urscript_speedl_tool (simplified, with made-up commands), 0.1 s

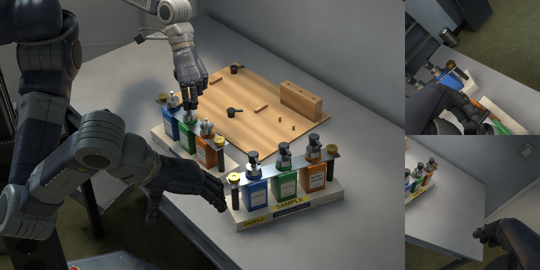R -90 776 763, 0 100 0, 92 0 38, 96, tips 15 -12 123, 21 106 124, 4 106 125, -13 107 122, -28 104 102. L -109 973 1344, 0 100 0, -28 0 96, 13, tips 16 -34 124, 24 -62 124, 6 -62 124, -11 -43 56, -22 -41 51. Base. Camera 1160, -5 63 78, 100 7 0

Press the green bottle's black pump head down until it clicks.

right: speedl(in_tool([0.000, 0.000, 0.000, 0.00, 0.00, 0.00]), a=5)
right: rq_move(0)
right: set_thumb([0.000, 0.000, 0.000])
right: set_index([0.000, 0.000, 0.000])
right: set_middle([0.000, 0.000, 0.000])
right: set_ring([0.000, 0.000, 0.000])
right: set_little([0.000, 0.000, 0.000])
left: speedl(in_tool([0.000, 0.000, 0.000, 0.00, 0.00, 0.00]), a=5)
left: rq_move(254)
left: set_thumb([0.003, 0.090, 0.040])
left: set_index([0.007, -0.044, 0.017])
left: set_middle([0.001, -0.045, 0.023])
left: set_ring([0.000, 0.000, 0.000])
left: set_little([0.000, 0.000, 0.000])
set_base([0.000, 0.000, 0.00])
